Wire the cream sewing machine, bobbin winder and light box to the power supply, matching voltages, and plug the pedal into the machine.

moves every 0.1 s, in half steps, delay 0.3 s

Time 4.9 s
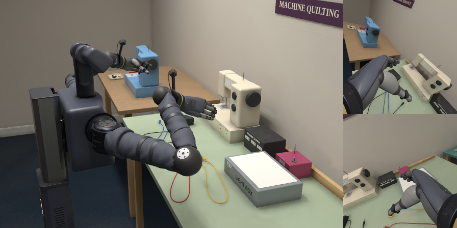C521 R529639633522557579596500473096t515488623i521606624m504606625r487607622l472604602e513645531 L470627742588547499498501400096t515512623i521394624m504394625r487393622l472396602e371647757

hold
R500496500 L500496500e500496500
R500486500e500486500 L500486500e500486500
R500474500e500474500 L500472500e500474500
R498462499e500462500 L500462500e502462501
R498452499e501454503 L500452500e489440495
R500446500e503452503 L498446499e476420490
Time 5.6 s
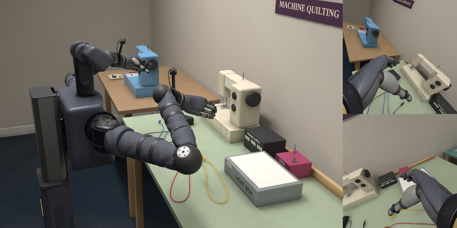C521 R529636633522557579596500473096t515488623i521606624m504606625r487607622l472604602e514642531 L470624742588547499498501400096t515512623i521394624m504394625r487393622l472396602e371644756

R500452500e501456503 L499452497e482432492
R500458500e500460500 L501458498e496454498
R500460500e500460500 L502460501e504464502
R500460500e500460500 L502460501e504464502
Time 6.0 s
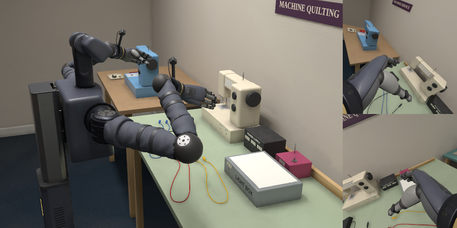C521 R529626633522557579596500473096t515488623i521606624m504606625r487607622l472604602e514634531 L470614742588547499498501400096t515512623i521394624m504394625r487393622l472396602e368633755

R500458500e500458500 L500456500e498456499
R500458500e500458500 L499458497e500458500
R500458500e500458500 L499458497e502460501
R500458500e500456500 L500456500e502458501
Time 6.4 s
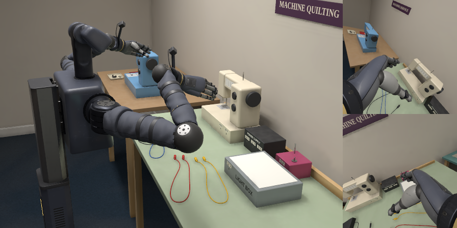C521 R529617633522557579596500473096t515488623i521606624m504606625r487607622l472604602e514625532 L470605742588547499498501400096t515512623i521394624m504394625r487393622l472396602e368623755

R500456500e498456499 L501456503e500456500
R500458500e499458497 L500460500e504462502
R500466500e497462497 L498468499e518486508
R500480500e498472495 L500478500e525506508
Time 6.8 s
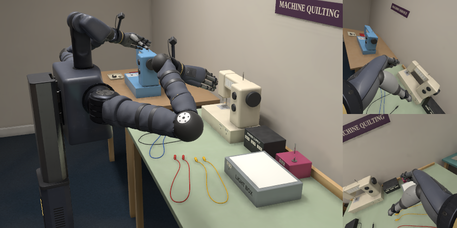C521 R529608633522557579596500473096t515488623i521606624m504606625r487607622l472604602e514616532 L470595742588547499498501400096t515512623i521394624m504394625r487393622l472396602e368613755

R500492500
hold
hold
hold
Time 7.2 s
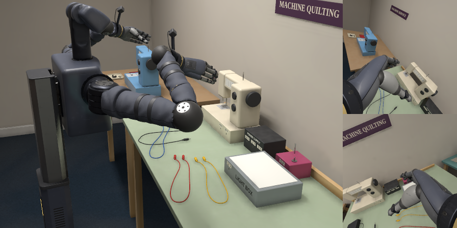C521 R529602633522557579596500473096t515488623i521606624m504606625r487607622l472604602e514608531 L470589742588547499498501400096t515512623i521394624m504394625r487393622l472396602e371609756

hold
B500500499
B500500493
B500500481
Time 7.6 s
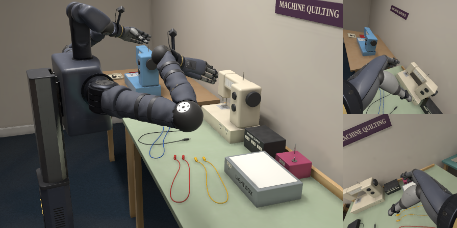C521 R529602633522557579596500473096t515488623i521606624m504606625r487607622l472604602e513607531 L470589742588547499498501400096t515512623i521394624m504394625r487393622l472396602e371610757

R501500498 L501498498 B500500468
L502498494 B500500456
R501500494 B500500447
B500500438
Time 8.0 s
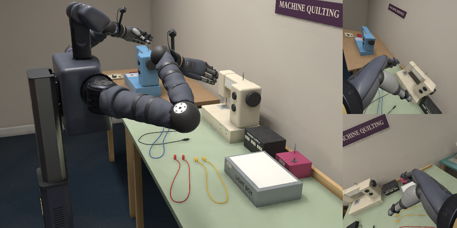C521 R529602629525557578595500470096t515488623i521606624m504606625r487607622l472604602e511607529 L474590740588547496494501400096t515512623i521394624m504394625r487393622l472396602e374610757

L501500498 B500500431
B500500427
B500500425
R499500497 B500500424
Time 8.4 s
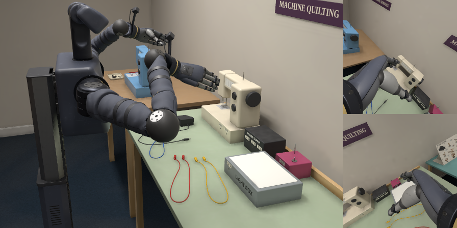C521 R529602607538557573589500454096t515488623i521606624m504606625r487607622l472604602e496607513 L494589726586547481478501403096t515512623i521394624m504394625r487393622l472396602e395608760

B500500424
B500500428
B500500434
B500500442
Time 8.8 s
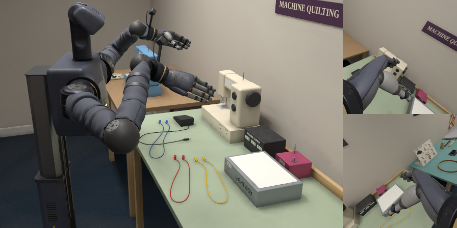C521 R523602579553557562576500435096t515488623i521606624m504606625r487607622l472604602e469607495 L516589703579547462456501410096t515512623i521394624m504394625r487393622l472396602e426607759

B500500452
R501498503 B500500462
L498500504 B500500474
R501500503 B500500486
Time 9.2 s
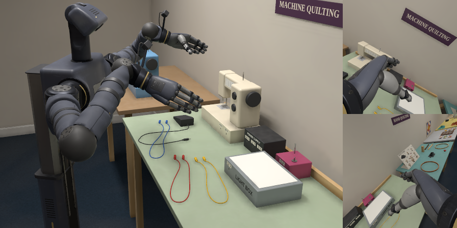C521 R511602555565557550561500421096t515488623i521606624m504606625r487607622l472604602e437607483 L531589678570547446438501421096t515512623i521394624m504394625r487393622l472396602e459607750

R503500503 L500500504 B503500497
B511500502
B523500503
B536500504
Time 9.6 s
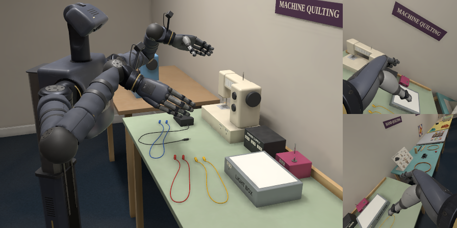C521 R508602550568557546557500418096t515488623i521606624m504606625r487607622l472604602e431607482 L533589671567547443434501425096t515512623i521394624m504394625r487393622l472396602e466609747

B547500505
B554500506
B560500507
R499500502 B563501508
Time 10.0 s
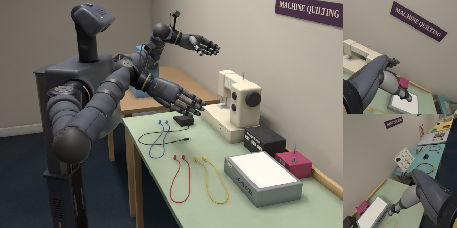C521 R519601548567557547557499418096t515488623i521606624m504606625r487607622l472604602e441607480 L543589670567547443435501424096t515512623i521394624m504394625r487393622l472396602e475610744

B564501508
L500500500 B562500506
B558500504
B551500505
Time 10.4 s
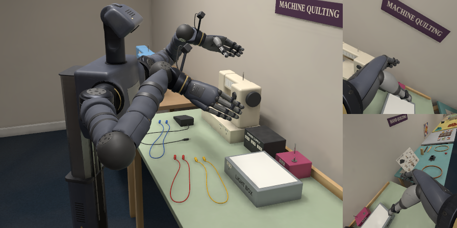C521 R547602544566557549559500420096t515488623i521606624m504606625r487607622l472604602e468607474 L568589666569547445437501422096t515512623i521394624m504394625r487393622l472396602e497610739

B541500505
B531500504
B519500503
B507500502
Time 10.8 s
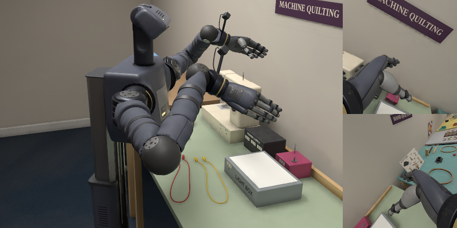C521 R575602538565558550561500420096t515488623i521606624m504606625r487607622l472604602e500607467 L594590661569548446438501422096t515512623i521394624m504394625r487393622l472396602e523609733

B500500508
B499500521
R497498503 B500500536
L503502503 B500500549
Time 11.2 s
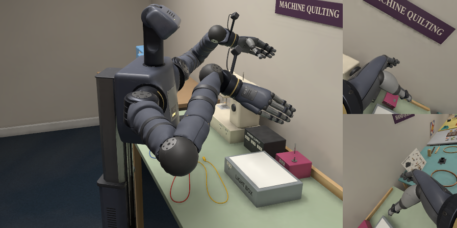C521 R580602539565558550561500421096t515488623i521606624m504606625r487607622l472604602e505607466 L598590661570548446439501421096t515512623i521394624m504394625r487393622l472396602e527609732

B500500559
R503500503 L500502504 B500500566
R497498503 B500500571
B500500573
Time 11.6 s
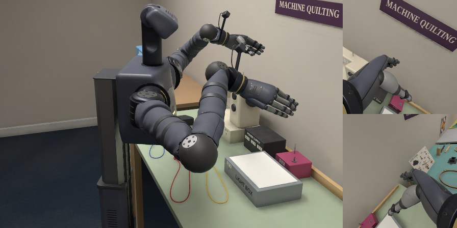C521 R586602552558557557570500429096t515488623i521606624m504606625r487607622l472604602e518607470 L589589676576547455448501414096t515512623i521394624m504394625r487393622l472396602e514610737

B500500572
B500500568
B500500561
B500500552
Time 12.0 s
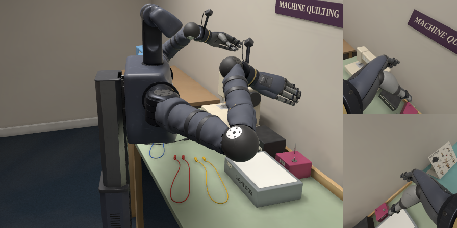C521 R594602578545557569584500446096t515488623i521606624m504606625r487607622l472604602e546607483 L570589700584547472468501405096t515512623i521394624m504394625r487393622l472396602e486612743

B500500540
R500500496 L501498498 B500500526
B500500512
R502500494 L504498495
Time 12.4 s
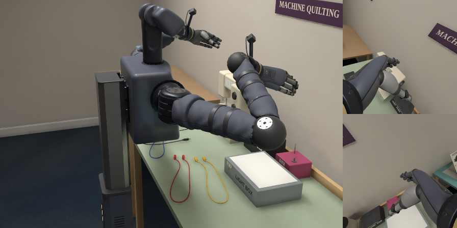C521 R596602600532557575592500461096t515488623i521606624m504606625r487607622l472604602e567607499 L552590716587547487485501401096t515512623i521394624m504394625r487393622l472396602e460612743

hold
hold
hold
hold
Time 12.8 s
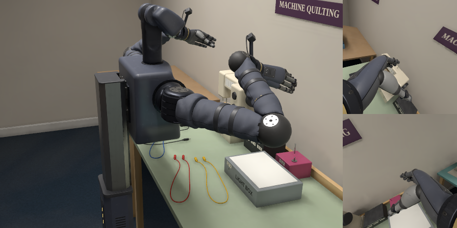C521 R597602604529557576593500464096t515488623i521606624m504606625r487607622l472604602e571607504 L548589718588547491489501401096t515512623i521394624m504394625r487393622l472396602e451609742

L499502502
hold
hold
hold
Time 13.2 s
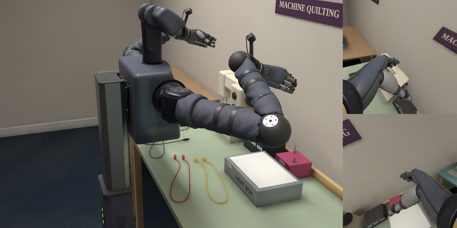C521 R597602604529557576593500464096t515488623i521606624m504606625r487607622l472604602e571607504 L548589718588547490489501401096t515512623i521394624m504394625r487393622l472396602e451609742

hold
Li499500500m500504500
Li498500500m500524497r500516501l500505502
Li496500500m501551480r500543492l502529507
Li495500500m502555456r502562465l506558491
